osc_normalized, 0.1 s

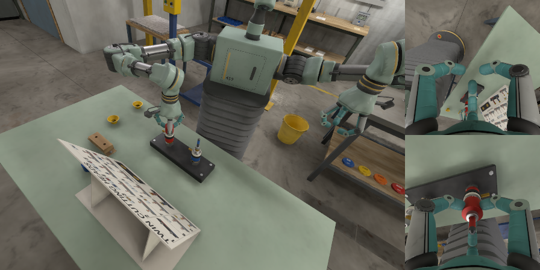R 396 -214 123, 1 0 -100, -90 -43 -1, 30, tips 0 -23 131, 20 11 132, -20 11 132. L 344 349 315, 0 -1 -100, 76 65 -1, 29, tips 0 22 133, 19 -11 132, -20 -11 132. Base. Camera 924 16 685, -70 -11 -71, -29 95 13

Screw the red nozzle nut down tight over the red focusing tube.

[0.000, 0.000, 0.000, 0.013, -0.001, -0.307, 0.79, 0.000, 0.000, 0.000, 0.000, 0.000, 0.000, 0.000, 0.000, 0.000, 0.000, 0.000, 0.000, 0.000, 0.000, 0.000, 0.60, 0.000, 0.000, 0.000, 0.000, 0.000, 0.000, 0.000, 0.000, 0.000, 0.000, 0.000, 0.000]
